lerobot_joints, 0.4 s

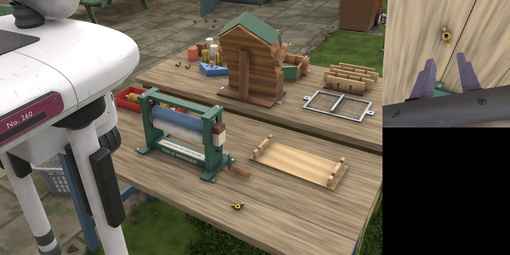R joints -93 87 95 93 93 85 58, 619 389 880, 0 0 -100, 86 52 0, 32. Torso joints 677. Base. Camera -217 -623 1636, 69 49 -53, 55 -83 -6
{"j1.pos": -92.5, "j2.pos": 87.2, "j3.pos": 95.2, "j4.pos": 93.3, "j5.pos": 92.8, "j6.pos": 84.9, "j7.pos": 57.9, "grip.pos": 29, "t1.pos": 676.8, "forward.pos": 0.0, "left.pos": 0.0, "turn_left.pos": 0.0}

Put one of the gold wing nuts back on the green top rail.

{"j1.pos": -92.6, "j2.pos": 84.7, "j3.pos": 97.0, "j4.pos": 90.3, "j5.pos": 95.6, "j6.pos": 83.1, "j7.pos": 59.3, "grip.pos": 29, "t1.pos": 675.3, "forward.pos": 0.0, "left.pos": 0.1, "turn_left.pos": 0.0}
